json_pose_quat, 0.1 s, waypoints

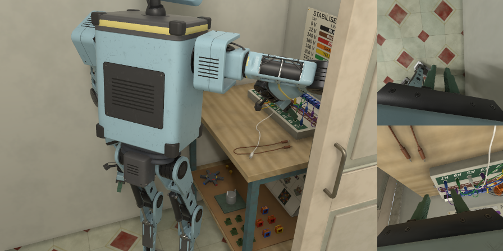R 310 -460 947, 46 -48 -75, 71 71 -2, 51. L 34 288 474, -15 21 -97, 88 47 -4, 20. Base. Camera -1050 -660 1682, 76 38 -52, 44 -90 -2
{"right": {"position": [0.310, -0.460, 0.947], "rotation": [0.322, 0.356, 0.866, -0.142], "gripper": 0.051}, "left": {"position": [0.034, 0.288, 0.474], "rotation": [0.121, -0.514, -0.848, -0.051], "gripper": 0.020}, "base": [0.000, 0.000, 0.000]}

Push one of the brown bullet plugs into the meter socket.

{"right": {"position": [0.270, -0.451, 0.907], "rotation": [0.352, 0.503, 0.752, -0.239]}, "left": {"rotation": [0.124, -0.510, -0.849, -0.057]}}
